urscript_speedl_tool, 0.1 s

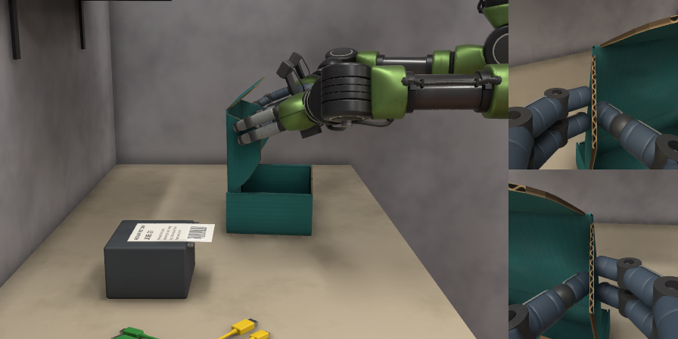R 10 180 1269, -90 38 -21, -22 0 97, 0, tips 0 -8 143, 12 8 146, -12 8 146. L -14 180 1040, -80 38 46, 50 0 87, 0, tips 0 7 144, 12 -9 146, -12 -8 146. Base. Camera 363, 0 23 97, 100 0 0

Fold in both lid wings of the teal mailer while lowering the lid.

speedl(in_tool([0.003, -0.021, -0.001, -0.14, -0.04, 0.08]), a=5) # right
rq_move(255) # right
set_thumb([0.000, 0.000, 0.000]) # right
set_index([0.000, 0.000, 0.000]) # right
set_middle([0.000, 0.019, 0.010]) # right
speedl(in_tool([0.003, 0.017, -0.001, 0.15, -0.05, -0.06]), a=5) # left
rq_move(255) # left
set_thumb([0.000, 0.000, 0.000]) # left
set_index([0.000, 0.000, 0.000]) # left
set_middle([0.000, -0.012, 0.005]) # left
set_base([0.000, 0.000, 0.00])
